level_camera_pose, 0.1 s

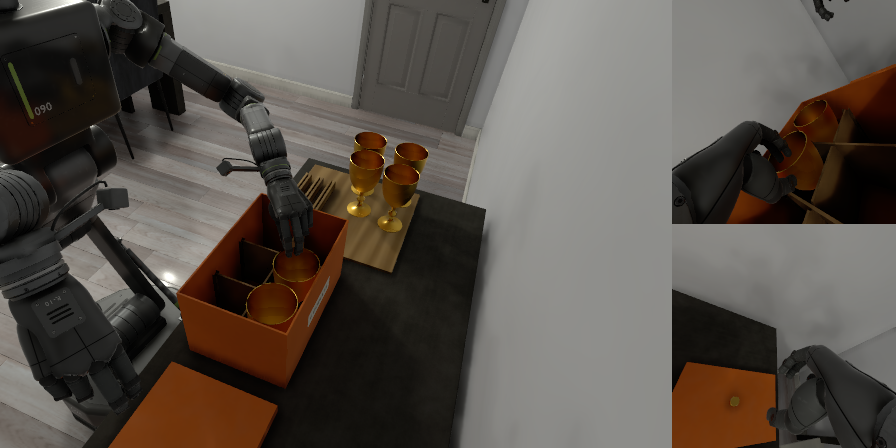R -219 492 253, 0 100 0, 71 0 -71, 52, tips 15 14 124, 24 80 125, 6 80 125, -10 40 66, -22 39 60. L -37 639 625, 18 90 -39, -38 43 82, 26, tips 14 -26 124, 23 -67 125, 5 -67 126, -10 -40 64, -21 -38 57. Base. Camera 826, 6 67 74, 100 -9 0
R445623313500600500571500429052t500500500i500500500m500500500r500500500l500500500 L491660406518590461462543582026t500500500i500500500m500500500r500500500l500500500 B500500500

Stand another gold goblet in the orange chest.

Ri500499500r500501500l501500500 L491647408519590462460543581029t501502500i501499500m500498500r500500502l500500501
